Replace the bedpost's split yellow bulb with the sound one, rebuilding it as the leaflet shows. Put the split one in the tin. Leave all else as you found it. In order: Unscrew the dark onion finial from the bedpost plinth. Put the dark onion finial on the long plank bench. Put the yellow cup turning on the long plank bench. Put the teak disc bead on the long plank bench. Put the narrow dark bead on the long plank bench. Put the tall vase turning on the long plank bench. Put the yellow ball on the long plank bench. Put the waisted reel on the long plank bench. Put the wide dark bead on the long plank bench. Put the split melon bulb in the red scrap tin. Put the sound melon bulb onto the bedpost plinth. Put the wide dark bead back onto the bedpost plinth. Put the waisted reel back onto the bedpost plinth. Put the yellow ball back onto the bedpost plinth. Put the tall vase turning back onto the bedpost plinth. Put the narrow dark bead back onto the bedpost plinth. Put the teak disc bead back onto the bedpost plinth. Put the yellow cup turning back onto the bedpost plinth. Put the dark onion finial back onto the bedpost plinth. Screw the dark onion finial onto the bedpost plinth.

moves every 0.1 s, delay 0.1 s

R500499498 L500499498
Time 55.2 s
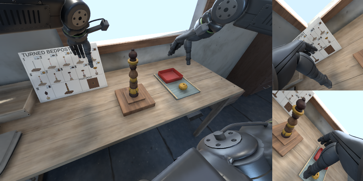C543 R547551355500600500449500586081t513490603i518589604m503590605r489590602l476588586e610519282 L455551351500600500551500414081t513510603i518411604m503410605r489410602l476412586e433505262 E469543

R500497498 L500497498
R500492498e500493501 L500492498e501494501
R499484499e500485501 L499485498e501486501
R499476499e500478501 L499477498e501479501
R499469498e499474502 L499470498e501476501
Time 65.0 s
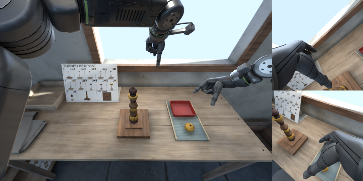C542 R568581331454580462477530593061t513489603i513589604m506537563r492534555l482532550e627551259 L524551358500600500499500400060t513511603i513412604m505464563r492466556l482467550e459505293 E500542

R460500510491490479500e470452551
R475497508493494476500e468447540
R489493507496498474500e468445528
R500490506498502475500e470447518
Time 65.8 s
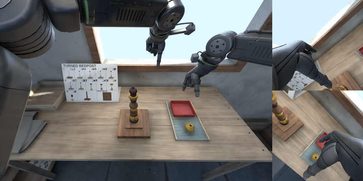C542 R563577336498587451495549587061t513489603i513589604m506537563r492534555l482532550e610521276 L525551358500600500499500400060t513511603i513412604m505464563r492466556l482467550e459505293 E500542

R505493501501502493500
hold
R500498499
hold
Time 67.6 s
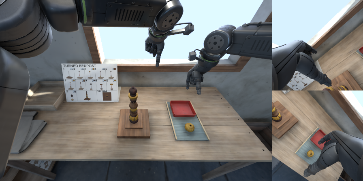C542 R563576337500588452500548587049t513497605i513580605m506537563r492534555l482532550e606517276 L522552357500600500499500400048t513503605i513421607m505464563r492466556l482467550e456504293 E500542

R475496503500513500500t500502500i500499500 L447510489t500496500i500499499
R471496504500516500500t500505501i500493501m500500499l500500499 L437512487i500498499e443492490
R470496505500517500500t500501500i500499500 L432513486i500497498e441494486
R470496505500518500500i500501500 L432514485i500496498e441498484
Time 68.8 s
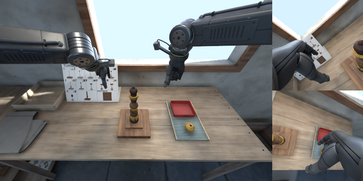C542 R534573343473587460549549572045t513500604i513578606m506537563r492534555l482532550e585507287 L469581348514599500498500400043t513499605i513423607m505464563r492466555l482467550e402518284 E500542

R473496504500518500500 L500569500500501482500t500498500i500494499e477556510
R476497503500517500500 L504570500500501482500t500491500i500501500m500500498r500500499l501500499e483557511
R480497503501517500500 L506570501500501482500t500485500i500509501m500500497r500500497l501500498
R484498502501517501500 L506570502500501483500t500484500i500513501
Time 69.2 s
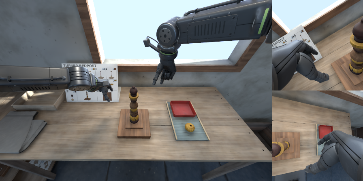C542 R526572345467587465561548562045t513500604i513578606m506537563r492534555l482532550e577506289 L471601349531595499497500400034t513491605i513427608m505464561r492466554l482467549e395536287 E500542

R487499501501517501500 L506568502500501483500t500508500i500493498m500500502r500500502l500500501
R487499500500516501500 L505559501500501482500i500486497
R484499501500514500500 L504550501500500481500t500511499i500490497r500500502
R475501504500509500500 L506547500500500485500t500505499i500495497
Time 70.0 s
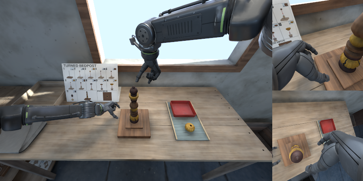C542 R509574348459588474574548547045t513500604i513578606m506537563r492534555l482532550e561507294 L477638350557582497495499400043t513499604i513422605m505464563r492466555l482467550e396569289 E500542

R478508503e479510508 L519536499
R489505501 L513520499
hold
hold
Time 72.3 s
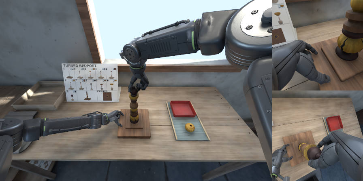C542 R501587348459587474574548547022t513514605i512561606m506537563r492534555l482532550e556514300 L480652348558582497496500400046t514501604i513421605m505464563r492466555l482467550e400581288 E500542

Rt500514497i502485496m500500497r500500497 Li499499500
Rt500516497i502484496 Lt498500500
Rt500518496i502482495m500500497l501500498
R501499499500496500500t501523494i503477493m500500497r500500498 L502501498500500500500t497500500i499499500
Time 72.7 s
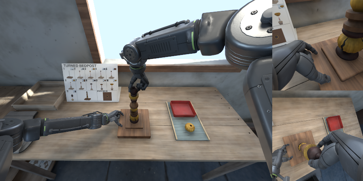C542 R501587348459587474574548547020t513515604i513560605m506537559r492534553l483533548e556514300 L480652348557582498496500400046t514501604i513421605m505464563r492466555l482467550e400581288 E500542

R501499500500488500500t501524494i503476492r500500498l500500498
R500499501500477500500m500500497r500500498l500500498 Lt496500500
R499499501500466500500r500500498l500500498 Li499499501
R498500501500453500500e507513507
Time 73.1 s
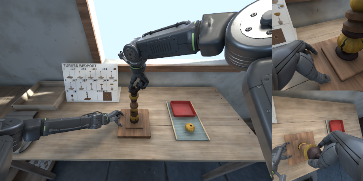C542 R501587348468587463558549565020t514516604i512560605m506537556r492534550l482533545e558515301 L480652348558582497496500400047t513501604i512420606m505464563r492466555l482467550e400581288 E500542

R497500502500441501500i504475492m500500498r500500498l500500498 L501502499
R495500501500432501500e506518509 Lt498498500i500499500
R495499500501427501500t499524493m500500498r500501498l500501499e505518509 Lt499492501i500506501m500500499r500500499l500500499
R494499499501426500500 Lt500485501i501513501m500500497r500500497l501500498
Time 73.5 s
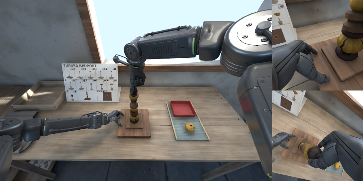C542 R500587348502587451497549587020t514516604i512560605m506537554r492534548l482534544e560521303 L480652348557582497495500400045t514500605i512420606m505464562r492466555l482467549e400581288 E500542

R494500497501425500500 Lt500481500i501517501
R495500496500425500500e500522509 Lm500500497l501500498
R496500495500425501500m500501499r499501499l500501499e498521509 Lt499494500i500509500m500500497r500500498l501500498
R497499494500425501500e495512505 Lt498504500i499503499r500500498
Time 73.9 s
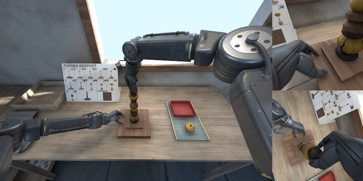C542 R499587348538587469432549555020t513515604i512559605m506537553r492535547l482535543e560527306 L480652348558582498496501400025t515484605i514430607m505464558r492466552l483467547e400581288 E500542

R498499493500425501500e493507503 Lt498508500i499499499m500500497r500500498l500500498
R499500493500424500500e491502501 Lt498510500i499496499r500500498
R501500492500424500500e490497500 Lt498510500i499495499m500499498r500499499l500499499
R502499493500424500500e490493498 Lt498508500i499495500m500499500l500499500
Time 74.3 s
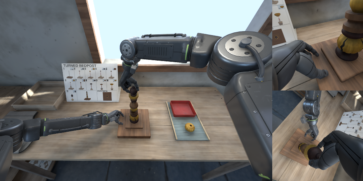C542 R499587347548587504413549494021t512515604i512559605m506538552r491535547l482535543e558528307 L480652348558582498496501400032t515491605i514429606m505463556r492466550l482467545e400581288 E500542

R503499493500425500500e491491497 Lt498507500i499495500m500500502r500499501l500499501
R504499494500425500500e493491497 Li499495500r500500502l500500502
R505499495499425500500e495491496 Lt498504499i499495499m500501503
R506499496499425500500e496489495 Lt498504499r500500502l500500502
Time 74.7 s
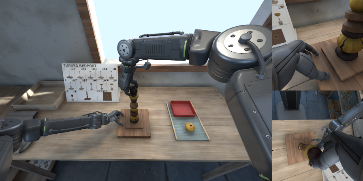C542 R500587346524587542455549425021t513515604i512559605m506538552r491535547l482535543e556525305 L480652348558582498495500400039t515496605i514426606m505464558r492466552l482467547e400581288 E500542

R507499497500424499500e497489495 Lm500500502
R507500498500424500500e498487494 Ll500500501
R507500499500424500500e501491496 Li499497500m500500501r500500501
R506499500500438499500e502495498 Li499497500m500500501
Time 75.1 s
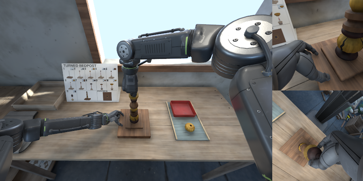C542 R501587346489587547519549415021t513515604i512559605m506538552r491535547l482535543e556520303 L480652348558582498495501400041t515498604i514425606m505464560r492466553l482467548e400581288 E500542

R504499500500461499500e502499499 Ll500500501
R502499499
R501500499500493500500 Lm500500501
R501500498500498500500t499525494i504477492r500501500
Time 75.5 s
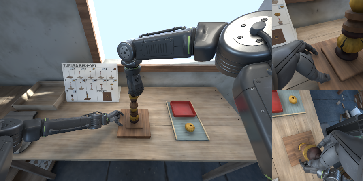C542 R501587346474587541547548426021t513515604i512559605m506538552r491535547l482535543e557520303 L480652348558582498495501400042t515499604i514424606m505464561r492466554l482467549e400581288 E500542

hold
Rt499519496i503482495 Lt498501500r500500501
R500499499t500507499i501494499
R500498499500504500500t500500499i500501500r500499500
R499499498500524500500t500499500i500502500e493497499
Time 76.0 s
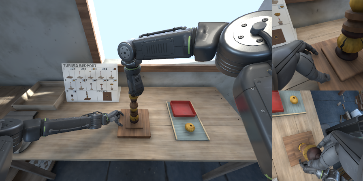C542 R501587346474588541547548426023t513513604i512560606m506538552r491536547l482535543e557520303 L480652348558582498495501400042t515499605i514424606m505464561r492466554l482467549e400581288 E500542

R497500497500547500500t500499500i500502500
R495500498500564500500t500498500i500502500e486494497
R494500499500572500500t500496500i500507500m500500502r500500501l500499501e488499499
R494500500500574500500t500494500i500509500m500499505r500498502e492502501
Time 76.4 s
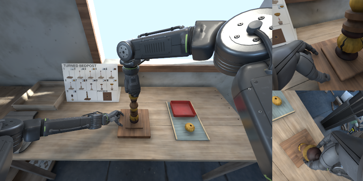C542 R500587346497588548505548413026t513511604i512562606m506538552r492535547l482535543e553518302 L480652348558582498495500400042t515498605i514424606m505464561r492466555l482467549e400581288 E500542

R495500501500575500500t500497500r500499505l500498504e497507503
R496499503500575500500t499500500i501503500m500500505r500499504l500499503e501510505
R496499504500575501500t500502500m500500505r500501504l501499505e503509505
R497499505501575501500r500501503e505507504
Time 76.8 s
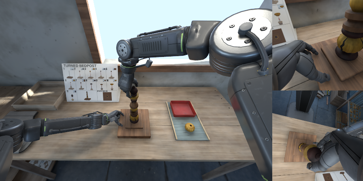C542 R500587347539587530431549446033t513508604i513570606m506537559r492534552l482533547e553520303 L480652348558582498495500400042t515498605i514424606m505464561r492466555l482467549e400581288 E500542

R498500505501576501500t500501500m500500503r500501503l501500503e505504502
R500500505500576500500r500500502e505504502
R502500505500575500500e507503501
R503499505500575501500e508501501
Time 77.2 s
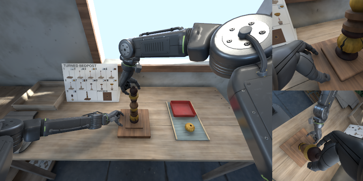C542 R500587347548587490415549517032t513509604i513570606m506537562r492534555l482533550e555521304 L480652348558582498495500400042t515499605i514424606m505464561r492466555l482467549e400581288 E500542

R504499505501575501500e507497499
R505499505501575501500e507497499
R505500503501575500500
R506500502500575500500e504494497
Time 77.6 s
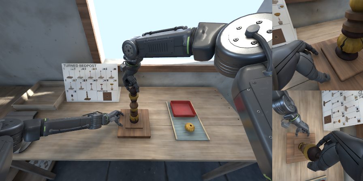C542 R500587348529587461449549571032t513509604i513570606m506537562r492534555l482533550e557520303 L480652348558582498495500400042t515499605i514424606m505464561r492466555l482467549e400581288 E500542

R507499501500576500500
R508499500500576500500
R508499498501576500500e498491495
R507500497501575500500e495490494
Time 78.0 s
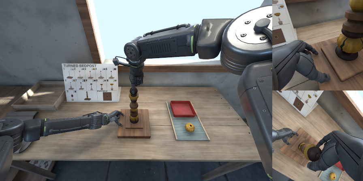C542 R501587348489587452521549585032t513509604i513570606m506537562r492534555l482533550e558516301 L480652348558582498495500400042t515499605i514424606m505464561r492466555l482467549e400581288 E500542

R506500496501575500500e491489493
R505499495500575500500e492492495
R504499493500575500500
R503500493500575500500
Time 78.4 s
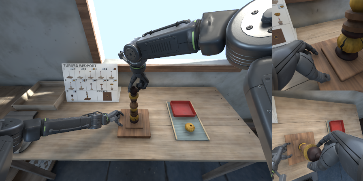C542 R501587348456587478578549540032t513509604i513570606m506537562r492534555l482533550e556513299 L480652348558582498495500400042t515499605i514424606m505464561r492466555l482467549e400581288 E500542

R502500493500572500500
R501500495500552499500
R501499497
R501500498500511500500
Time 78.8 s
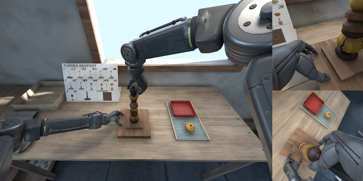C542 R501587347453587512585549478032t513509604i513570606m506537562r492534555l482533550e552511298 L480652348558582498495500400042t515499605i514424606m505464561r492466555l482467549e400581288 E500542

hold
hold
hold
hold
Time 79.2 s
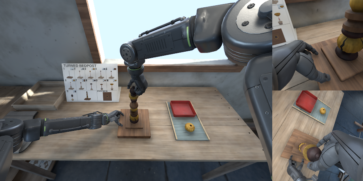C542 R501587347454587515583549474032t513509604i513570606m506537562r492534555l482533550e552511298 L480652348558582498495500400042t515499605i514424606m505464561r492466555l482467549e400581288 E500542

R501499500t500506500i500495500
R501498500t500511500i500490500
Rt500512500i500489500
R501500500500496500500t500501500i500491500
R502500501499476500500t500503499i500497499e503503503
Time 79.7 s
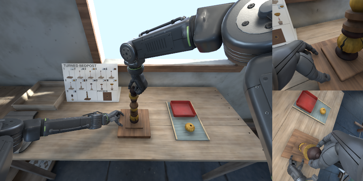C542 R501586347453587514584549475022t513515605i513562606m506537562r492534555l482533550e553511298 L480652348558582498495500400042t515499605i514424606m505464561r492466555l482467549e400581288 E500542

R502500504499453500500t501510498i501491497m500500497r500500498l500500498
R501500505500436500500t501517497i502487496
R500500506500429500500t500516497r500500498e514514508
R499500505501426500500t500518496i502484496m500500497r500500498l501500498e512515509
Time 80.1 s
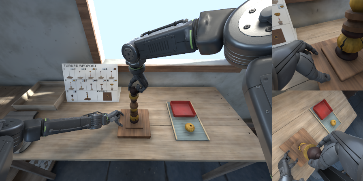C542 R501587348454587484583549527021t513515604i513561605m506537559r492534553l482533548e556514300 L480652348558582498495500400042t515499605i514423606m505464561r492466555l482467549e400581288 E500542

R497500505501425500500r500500498e511516509
R496500504501425500500m500500497r500500498l501500498e510518510
R495500503500425500500m500500497r500500498l500500498e508519509
R495500502500425500500e505521510
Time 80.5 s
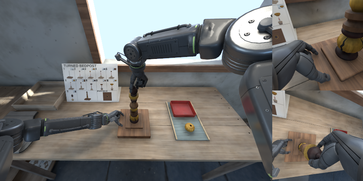C542 R501587348482587455534549580020t513516604i512560605m506537556r492534551l483533546e559519303 L480652348558582498495500400043t515499605i514423606m505464561r492466555l482467549e400581288 E500542

R495500500500425501500m500500498r500500498l500500498e504520509
R495500499500425501500
R495500497500425501500m500501498r500501498l500501498
R495500496500424501500e498520508
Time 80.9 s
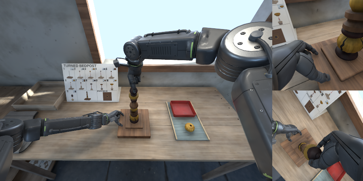C542 R500587348522587456462549578021t513516604i512560605m506537554r492534549l482533544e561526306 L480652348558582498495500400043t515499605i514423606m505464561r492466555l482467549e400581288 E500542

R496500495500424501500e494512505
R497500494500424501500e492505502
R498500493500425500500t499517496r499501499l500501500e491501500
R500500493500425500500e491497499
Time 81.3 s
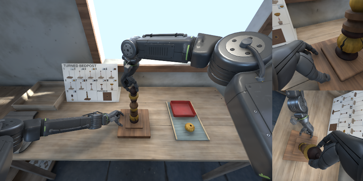C542 R499586348547587488415549522021t513516604i512560605m506538553r492535548l482534543e559528307 L480652348558582498495500400043t515499605i514423606m505464561r492466555l482467549e400581288 E500542

R501500493500425500500e491495498
R502500493500424501500e492492497
R504500493499424501500e494492497
R505500494499424500500e495491496
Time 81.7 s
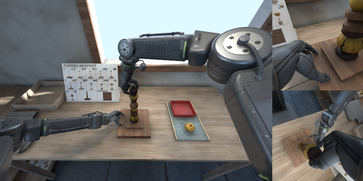C542 R500586347537587532434549443021t512515604i512560605m506538553r491536547l482535543e556526306 L480652348558582498495500400043t515499605i514423606m505464561r492466555l482467549e400581288 E500542

R506500495500425500500e496490496
R507500497500425500500e497490496
R507500498499425500500e498489495
R507499499499425500500e500491496
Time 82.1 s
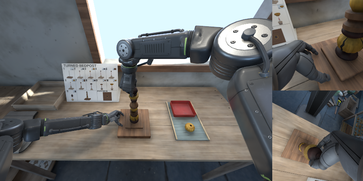C542 R500586347505587549491549413021t512515604i513560605m506538553r491536547l482535543e556522304 L480652348558582498495500400043t515499605i514423606m505464561r492466555l482467549e400581288 E500542

R507500500499428499500e501492496
R505500500500448500500e501495498
hold
R502500499500489500500
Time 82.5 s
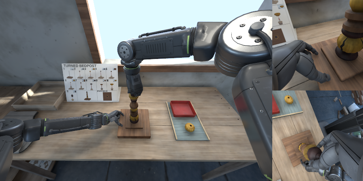C542 R501587347475587542545549425021t512515604i513560605m506538553r491536547l482535543e557519303 L480652348558582498495500400043t515499605i514423606m505464561r492466555l482467549e400581288 E500542

hold
hold
hold
R501499499t500509499i501493499
R500499499500504500500t500501500i500500501
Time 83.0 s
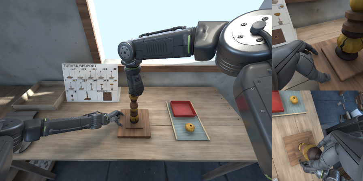C542 R501587347474587541547548426022t512514604i513560605m506538553r491536547l482535543e557519303 L480652348558582498495500400043t515499605i514423606m505464561r492466555l482467549e400581288 E500542

R499499498500524500500t500499500i500501500
R497500497500547500500t500498500i500501500e489497498
R495500498500564500500t500498500i500502499
R494500499500572500500t500498500i500503500
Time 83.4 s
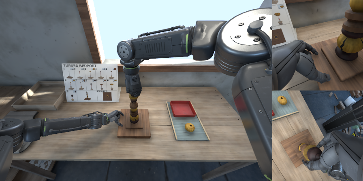C542 R501586346493588548514548414025t511512604i513562605m506538553r491536547l482535543e554518302 L480652348558582498495500400043t515499605i514423606m505464561r492466555l482467549e400581288 E500542

R494500500500574500500t501495500i500507500m500499504r500500501l500500501e493504502
R495500501500575500500t501497500m500498506r500498505l500498504e497506503
R495499502500575500500m500498506r500499504l500499503e500508504
R496499503500575500500m500500505l501498503e503510505
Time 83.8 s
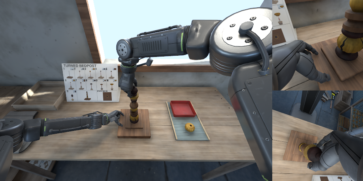C542 R500587347531587537444549433031t512509604i513569605m506536558r491534551l481533546e552519303 L480652348558582498495500400043t515499605i514423606m505464561r492466555l482467549e400581288 E500542

R497499505500575500500i500501500m500501504r500500502l501499503e505509504
R499500505501576501500e506505503
R500500505501576501500r500500502e506501501
R501500506501575501500r500500502l500500501e507500500
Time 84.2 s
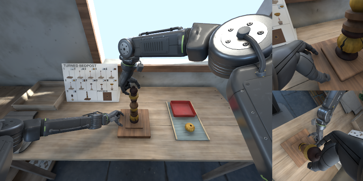C542 R500586347549587495413549508032t512509604i513569605m506537562r491534553l482532549e554521304 L480652348558582498495500400043t515499605i514423606m505464561r492466555l482467549e400581288 E500542

R502499506500575500500l500500501e507501500
R504500505500575500500e506498499
R505500504501575500500r500500501e507497498
R506499503501575500500e506494497
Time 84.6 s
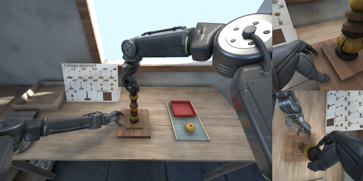C542 R500587348529587460449549571032t512509604i513569605m506537562r491534555l482532550e556520303 L480652348558582498495500400043t515499605i514423606m505464561r492466555l482467549e400581288 E500542

R506499502501575500500e505494496
R507499501501576500500e501490494
R507500500501576500500e501491495
R507499498501576500500
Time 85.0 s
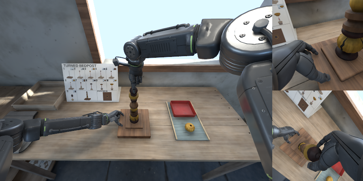C542 R501586348489587453521549585032t512509604i513569605m506537562r491534555l482532550e558517302 L480652348558582498495500400043t515499605i514423606m505464561r492466555l482467549e400581288 E500542

R507499497500575500500
R506500496500575500500
R506500494500575500500
R504500493501575500500
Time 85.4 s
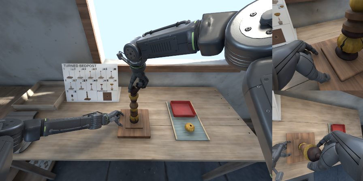C542 R501587348457587477578549540032t512509604i513569605m506537562r491534555l482532550e556513300 L480652348558582498495500400043t515499605i514423606m505464561r492466555l482467549e400581288 E500542

R503499493501575499500
R502500493500571499500
R501499495500552500500
R501500497500529500500
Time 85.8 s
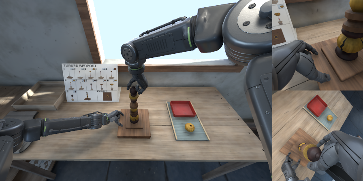C542 R501587347453587512585549478032t512509604i513569605m506537562r491534555l482532550e552511298 L480652348558582498495500400043t515499605i514423606m505464561r492466555l482467549e400581288 E500542

hold
hold
hold
hold
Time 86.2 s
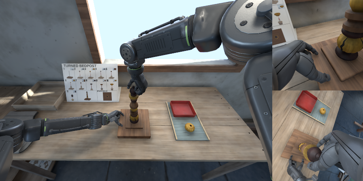C542 R501587347454587515583548474032t512509604i513569605m506537562r491534555l482532550e551510298 L480652348558582498495500400043t515499605i514423606m505464561r492466555l482467549e400581288 E500542

R501499499t500506500i500494500
R501498499t500512500i500489500
Rt500512500i500488500
R501500500500496500500t500502500i500494500
R502500502500476500500t501504499i501497499
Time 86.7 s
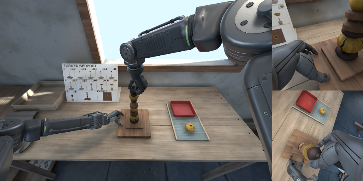C542 R501586347454588514584548475022t512514605i512562606m506537562r491534555l482532550e552510297 L480652348558582498495500400043t515499605i514423606m505464561r492466555l482467549e400581288 E500542

R502500504500453500500t501511498i502491498m500500497r500500498l501501498e510508506
R501500505500436500500t501516496i502486496e513511507
R500500505500428500500t500515497r500500498e514513508
R498500504500426500500t499518496i502484496m500500497r500500498l500500498e514516510
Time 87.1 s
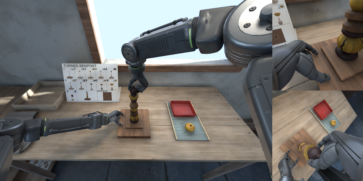C542 R501586348454587485583549527020t515515604i513560605m506537559r491534553l482533548e555513299 L480652348558582498495500400043t515499605i514423606m505464561r492466555l482467549e400581288 E500542

R497500504500425500500r500500498e513518510
R497500503500425500500t498517496m500500497r500500498l500500498e511519511
R496500502500425500500m500500497r500500498l501501498
R495500501500425501500e507521510
